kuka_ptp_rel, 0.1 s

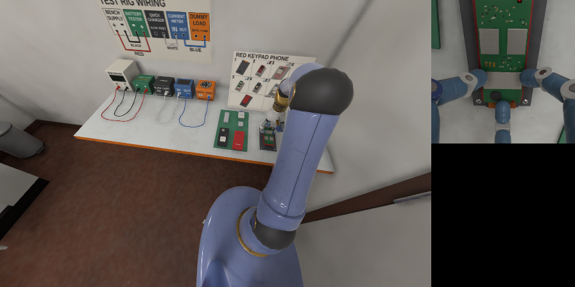R joints 5 27 -10 100 5 53 -71, 517 -102 36, 1 0 -100, 58 81 0, 39, tips 0 -28 146, 24 15 146, -23 13 146. Torso joints 405. Base. Camera 12 155 618, 57 3 -82, 5 -100 0

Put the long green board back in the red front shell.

GRIP(24.1)
SET_thumb({thumb_x 0.0, thumb_y -6.2, thumb_z 1.7})
SET_index({index_x 6.8, index_y 3.3, index_z 2.1})
SET_middle({middle_x -7.7, middle_y 4.1, middle_z 2.1})
